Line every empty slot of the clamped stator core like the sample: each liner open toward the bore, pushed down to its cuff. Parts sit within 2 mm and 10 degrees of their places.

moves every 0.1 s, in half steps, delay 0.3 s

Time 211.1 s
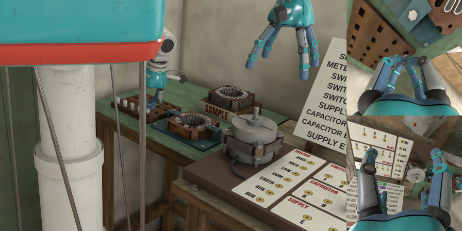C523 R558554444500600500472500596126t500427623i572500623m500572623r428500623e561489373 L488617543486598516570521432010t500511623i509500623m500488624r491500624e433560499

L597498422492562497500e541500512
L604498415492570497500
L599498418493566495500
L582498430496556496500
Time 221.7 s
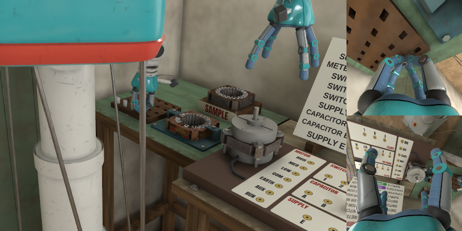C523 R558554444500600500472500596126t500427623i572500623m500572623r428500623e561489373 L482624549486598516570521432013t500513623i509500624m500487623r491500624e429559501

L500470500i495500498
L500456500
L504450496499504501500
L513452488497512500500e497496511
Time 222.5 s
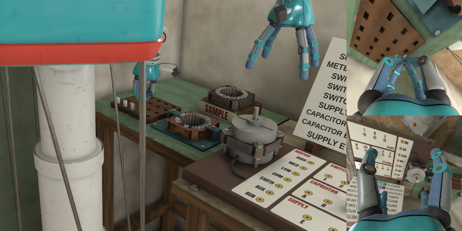C523 R558554444500600500472500596126t500427623i572500623m500572623r428500623e561489373 L483613548487598516568521429010t500511623i508500623m500488623r491500623e428559502

L590498418493574498500
L589498419494574497500
L580496427496566496500i496500499
L566498439497554497500
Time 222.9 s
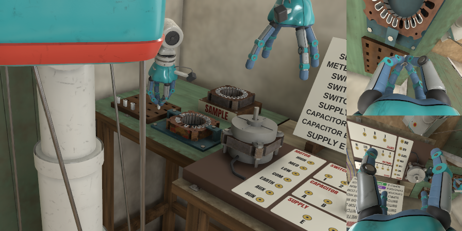C523 R558554444500600500472500596126t500427623i572500623m500572623r428500623e561489373 L499612534494599515532516407010t500511623i508500623m500488623r491500623e433559504

L543502461499536499500
L522506480500518497500
L506508492499506499500
L500508497
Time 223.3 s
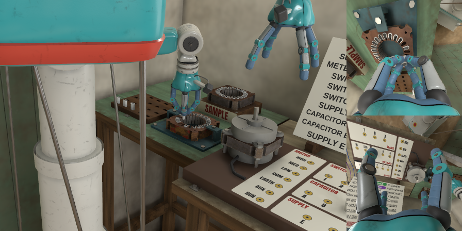C523 R558554444500600500472500596126t500427623i572500623m500572623r428500623e561489373 L517612518503599513484514402010t500511623i508500624m500488623r491500623e443559505

L499504499500500500500
hold
hold
hold
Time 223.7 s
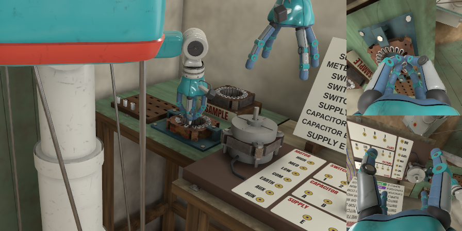C523 R558554444500600500472500596126t500427623i572500623m500572623r428500623e561489373 L520614516504599512476513404010t500511623i508500624m500488623r491500623e445559505

hold
hold
Lt500495497i496500497r504500498
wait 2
L500502503490498495500t500490495i489500494m500514493r511500494
L501506504483496494500t500483490i479500486m500524485r521500486e492498510
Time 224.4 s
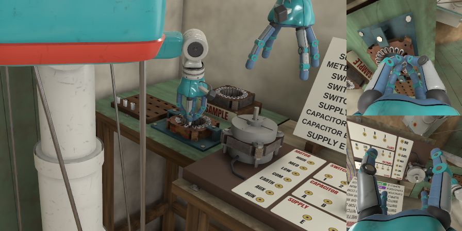C523 R558554444500600500472500596126t500427623i572500623m500572623r428500623e561489373 L520614516504599513476513404010t500511623i508500624m500488623r491500623e445559505

L498508504487496495500t500477484i471500477m500531476r529500477
L499510501i472500478
L496514498
L496518498i474500480
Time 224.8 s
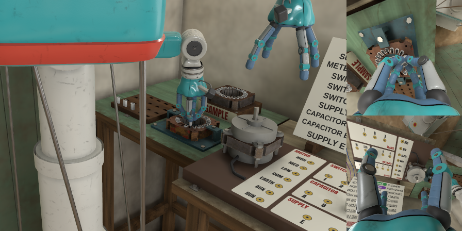C523 R558554444500600500472500596126t500427623i572500623m500572623r428500623e561489373 L520615516507600507477508403008t500510623i507500622m500489623r491500623e444559506

L494528500
L494534500t500479486i473500478m500529478r529500477
L496530498
Lt500481487i478500482r533500474
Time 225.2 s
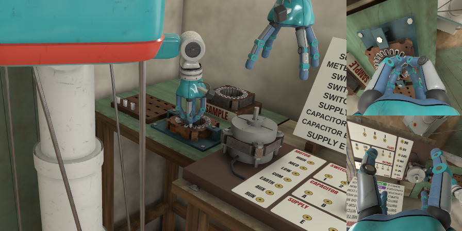C523 R557554444500600500472500596126t500427623i572500623m500572623r428500623e561489373 L520617516508600505478507403007t500510622i506500622m500489622r492500622e444559506

hold
hold
hold
hold
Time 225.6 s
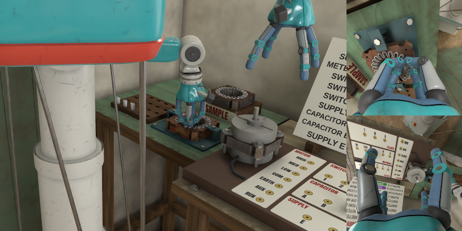C523 R558554444500600500472500596126t500427623i572500623m500572623r428500623e561489373 L520620516508600505478506403003t500508621i501500619m500491621r487500624e444559506

hold
L496506501t500480486i477500480m500528478r535500472
L499500499t500484490i482500486m500523485r529500481
L500498500t500494497i493500496m500508496r511500495
Lt500501500i501500500m500499500r499500500
Lt500502500i502500500m500498500r499500500
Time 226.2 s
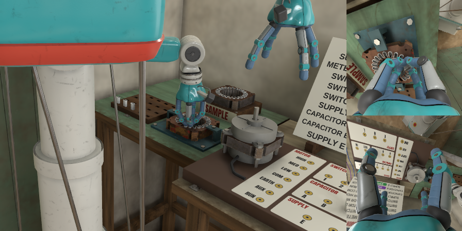C523 R557554444500600500472500596126t500427623i572500623m500572623r428500623e561489373 L520620516508600505478506403003t500508621i501500619m500491621r487500624e444559506

Lt500503499i504500500m500497499r498500499
Lt500501499m500499499
hold
Lr499500500
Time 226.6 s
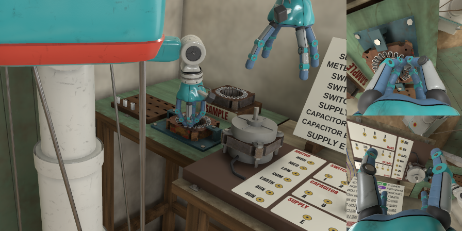C523 R558554444500600500472500596126t500427623i572500623m500572623r428500623e561489373 L520619516507600505478506403008t500511622i502500619m500489622r485500625e444559506

Lr499500500
L499496499r498500500
hold
L496496498500502494500r499500500
L493496501501504486500t500502501i506500502m500499501
L487494501501506475500i507500503m500498502r501500500
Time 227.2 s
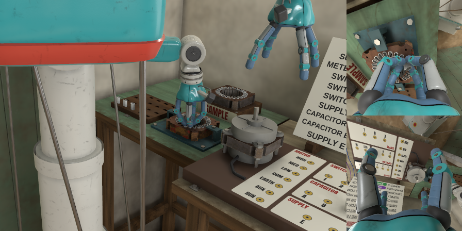C523 R558554444500600500472500596126t500427623i572500623m500572623r428500623e561489373 L520619516507600505478506403011t500512621i505500619m500488621r483500624e444559506

L484492501504508466500t500502501
L486492499504508469500m500499501
L492494500501506480500i502500501
L497496500500502492500i502500501m500499500
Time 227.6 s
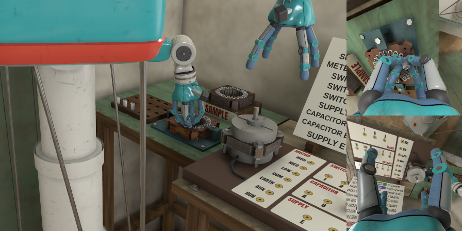C523 R558554444500600500472500596126t500427623i572500623m500572623r428500623e561489373 L519619516521598505476510403013t500513622i510500621m500487622r483500624e438559505

Lt500497500i498500501m500504500r506500499
Lt500496501i497500501
Lr506500500
Lt500502500i495500500m500500499r505500500
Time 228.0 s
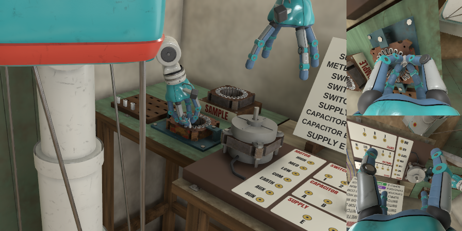C523 R558554444500600500472500596126t500427623i572500623m500572623r428500623e561489373 L518618516533594505474514404015t500514622i513500622m500486623r483500624e429559504

Li495500500m500500499r505500500
Li498500500r506500500
Li500500499r504500500
Lt500490495i486500491m500513493r514500491
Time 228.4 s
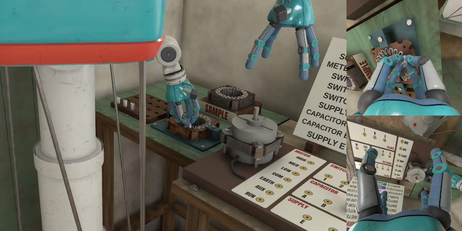C523 R558554444500600500472500596126t500427623i572500623m500572623r428500623e561489373 L518618516533594505474514404013t500514623i509500624m500487623r490500624e429559504

Lt500481490i473500481m500525484r525500480
Lt500476484i466500471m500532475r532500470
Lt500484490i473500480m500524484r525500481
L499492499t500486491i475500482m500522486r522500483
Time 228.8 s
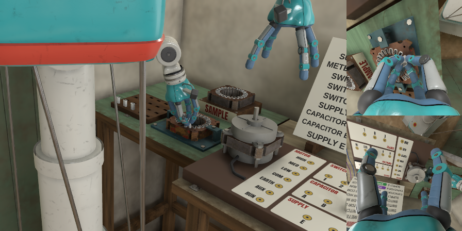C523 R558554444500600500472500596126t500427623i572500623m500572623r428500623e561489373 L518618516533594505474514404010t500512622i509500623m500489622r493500624e429559504

L499488499r522500484
L499484499t500484490i473500480m500523484r523500482
L499482499t500482489i470500477m500526481r526500479
L497486500500500503500t500480487i468500474m500528478r529500476
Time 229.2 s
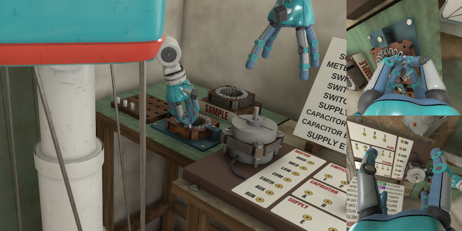C523 R558554444500600500472500596126t500427623i572500623m500572623r428500623e561489373 L518618516533594505474514404008t500511622i508500623m500490622r493500623e429559504

L499494501498500507500t500485491i474500481m500522485r522500484
L507496502496498520500i475500482
L510494499494496529500m500521486
L510490499494496535500
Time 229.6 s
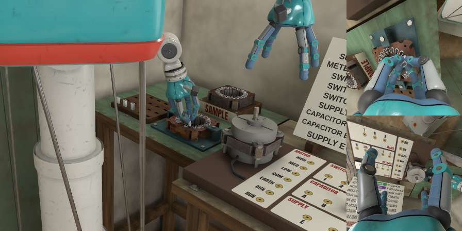C523 R557554444500600500472500596126t500427623i572500623m500572623r428500623e561489373 L518616516531595505474514404007t500511622i508500623m500490622r494500622e429559504

L508490500496496534500
L506492500496496522500
L503494497498498513500
Lr521500485
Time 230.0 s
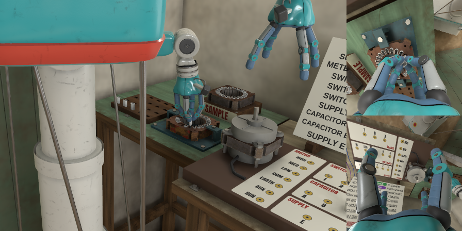C523 R558554444500600500472500596126t500427623i572500623m500572623r428500623e561489373 L519615516510599502475505403008t500511622i508500623m500490622r493500623e440559507

L500498500500500503500
L499498501
hold
hold
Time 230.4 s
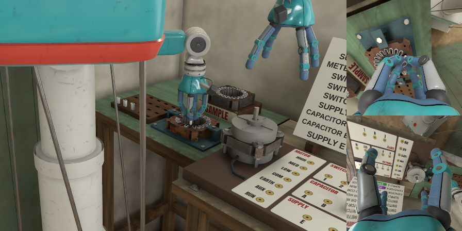C523 R558554444500600500472500596126t500427623i572500623m500572623r428500623e561489373 L520614516501600501476501403008t500511622i508500623m500490622r493500623e447559508

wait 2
L497504503499506496500
L496508504498510491500i474500481
L496510501497508494500
L497510500
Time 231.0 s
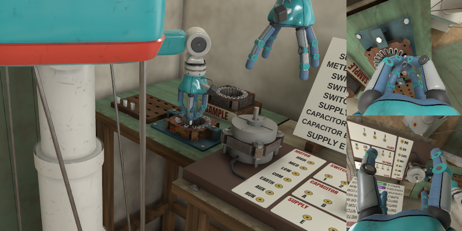C523 R558554444500600500472500596126t500427623i572500623m500572623r428500623e561489373 L520614516501600501476501403008t500511622i508500623m500490622r493500623e447559508

L497514500r520500486
L496518498
L496520498t500483489i473500479m500523484r522500484
L494522500t500481488i470500476m500526481r524500482
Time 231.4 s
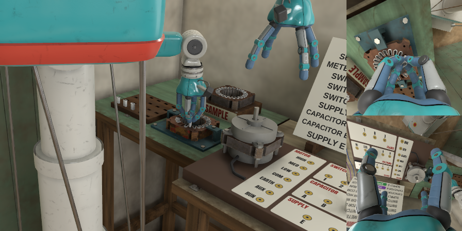C523 R558554444500600500472500596126t500427623i572500623m500572623r428500623e561489373 L519617516505600499471501404008t500511622i508500623m500490622r493500623e445558508

L494518500t500479486i468500473m500528478r527500479
Lt500479485i467500471m500529477r528500477
L494510500
hold
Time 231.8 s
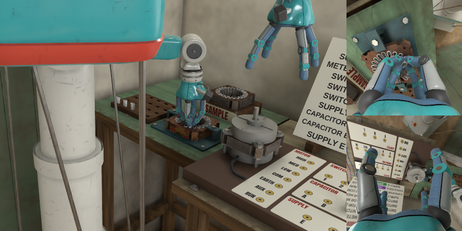C523 R557554444500600500472500596126t500427623i572500623m500572623r428500623e561489373 L519620516505600500471501404007t500511622i508500623m500490621r494500622e445559508

hold
hold
Lt500479485r527499478
hold
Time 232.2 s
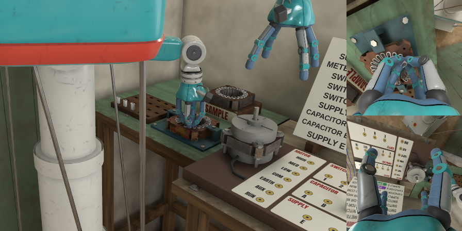C523 R557554444500600500472500596126t500427623i572500623m500572623r428500623e561489373 L519620516505600499471501404007t500510622i508500623m500490621r494500622e445559508

hold
L496502498t500489493i481500488m500516490r515500491
L499498499t500501500i499500500m500501500r501500500
L499496499t500502500i501500500m500499500r499500500
L499494499t500502500i503500500m500498500r498500500
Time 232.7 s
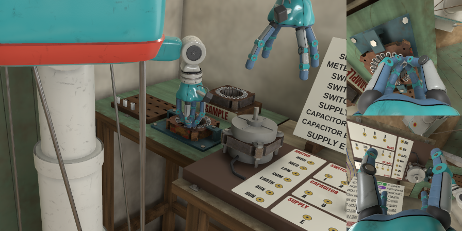C523 R558554444500600500472500596126t500427623i572500623m500572623r428500623e561489373 L519620516505600499471501404007t500510622i508500623m500490621r494500622e445559508

L499482499501498501500t500502499m500498499r498500499
L500468497501494501500
L500468497501492504500i500500499
L500476497501490504500t500499502i496500500m500501502r503500501
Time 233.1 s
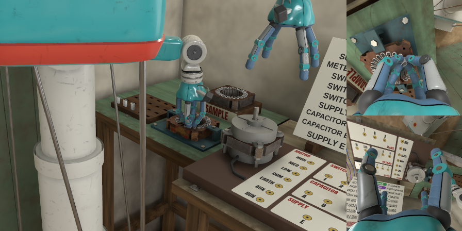C523 R558554444500600500472500596126t500427623i572500623m500572623r428500623e561489373 L519620516505600499471501404012t500513622i511500624m500488622r492500623e445559508

L500486497500472503500i495500500e506502492
L500494500499450501500t500498502
L500498500500428500500t500495500i495500500m500505500r505500500
L499500499500416500500t500495500i495500500m500505500r505500500
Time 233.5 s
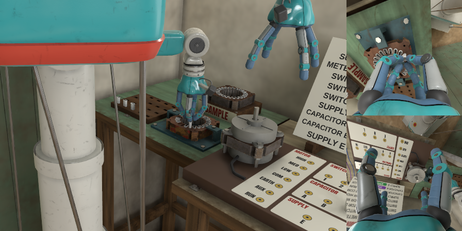C523 R558554444500600500472500596126t500427623i572500623m500572623r428500623e561489373 L520614516502600501476501403015t500514622i511500623m500487622r491500622e446559507

L497502497500424500500t500494500m500506500
L496504498500438500500t500494499m500506499r503500499
L497504500500464500500t500493499m500507499
L500504500t500496498i494500497m500506497r506500497
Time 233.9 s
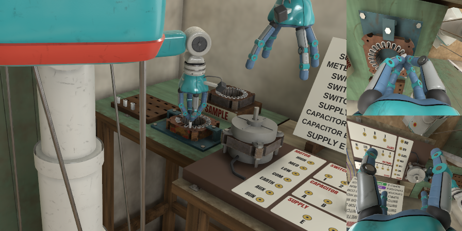C523 R558554444500600500472500596126t500427623i572500623m500572623r428500623e561489373 L520614516502600501525500403008t500511623i506500624m500489624r494500624e448560500

L499508501t500494496i491500495m500509495r509500495
L496512498t500494496m500509495
L496516498
L496520498i492500496
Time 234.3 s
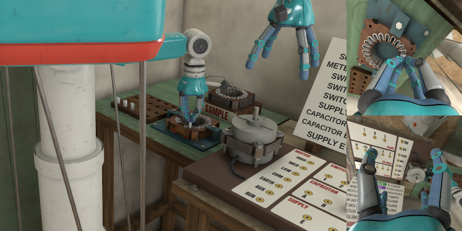C523 R558554444500600500472500596126t500427623i572500623m500572623r428500623e561489373 L520616516501600501552500415004t500509625i506500625m500491625r494500625e449561494

L497524500
L497524500
L496524498m500508496r507500496
L496524498m500507496
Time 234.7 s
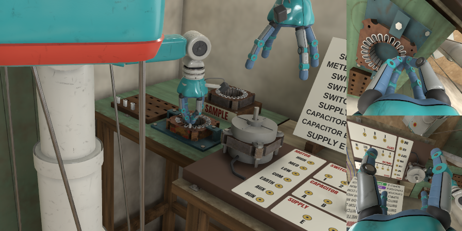C523 R557554444500600500472500596126t500427623i572500623m500572623r428500623e561489373 L520617516502600501552500414003t500509624i505500624m500492624r495500624e449561494

L496522498
L496522498
Li493500496
Lm500507497
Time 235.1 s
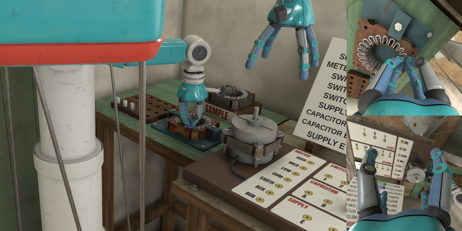C523 R557554444500600500472500596126t500427623i572500623m500572623r428500623e561489373 L520620516502600502552500414003t500508624i505500624m500492624r495500624e450561494

Lt500481487i474500480m500526481r526500480
Lt500475482i467500471m500533472r533500471
Lt500482488i474500481m500525482r525500481
L496508498t500489493i484500490m500515490r516500490
L496492501t500494496i489500494m500510494r510500494
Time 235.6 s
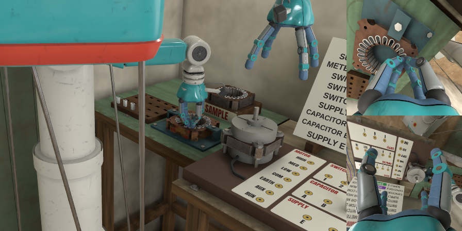C523 R557554444500600500472500596126t500427623i572500623m500572623r428500623e561489373 L520620516502600502552500414000t500507623i504500623m500493622r496500622e450561494

L494474503t500498497i495500496m500505496r505500496
L490460507500500500500t500505499i505500499m500496499r494500499e491498511
L474470521501496501500t500510500i512500500m500490500r487500500
L454488539504492504500i513500501m500490501
L434496558507488507500i510500501
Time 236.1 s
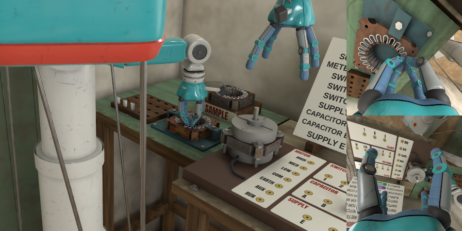C523 R558554444500600500472500596126t500427623i572500623m500572623r428500623e561489373 L519617516501600501552500414004t500509623i505500623m500491623r495500623e448561495

L420498573510486508500t500502500m500497501
L412498578510484508500i501500500r499500500
L410498580510484508500t500499500
L410500580511484506500m500501500e445490526
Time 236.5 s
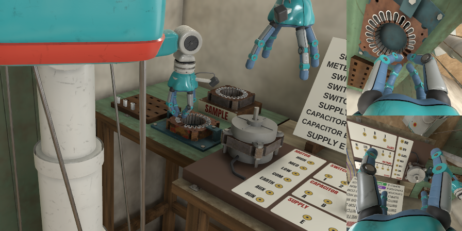C523 R558554444500600500472500596126t500427623i572500623m500572623r428500623e561489373 L510615524498600504556504417022t500518623i516500623m500483623r484500623e443561497

L413500577511486506500
L420504570511486506500
L434508558508488506500r501500500
L456508538506492503500t500499500i499500500m500501500
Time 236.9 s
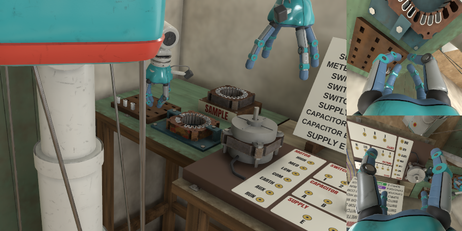C523 R558554444500600500472500596126t500427623i572500623m500572623r428500623e561489373 L491615542492599511565513425022t500517623i517500623m500482624r483500623e431560502

L477506519504496502500
L491502505
hold
L500498500
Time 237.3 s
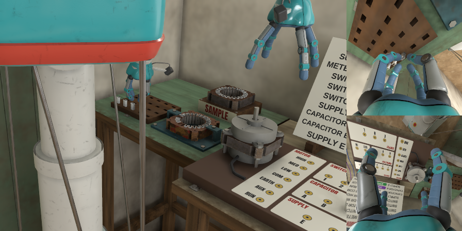C523 R557554444500600500472500596126t500427623i572500623m500572623r428500623e561489373 L477616554487598516571520432021t500517623i517500623m500483623r483500623e424558505

hold
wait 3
L496516501499500501500
L494532503497502503500
L497532503
